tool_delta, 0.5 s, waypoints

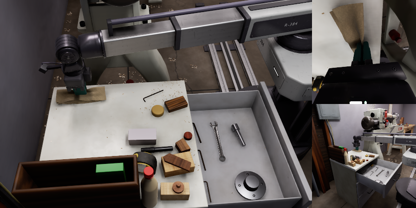R -255 735 662, 0 100 3, -7 -3 100, 3. Base. Camera 1383, 0 77 63, 100 0 0

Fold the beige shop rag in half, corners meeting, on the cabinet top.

R500538500490500500497 B500500500
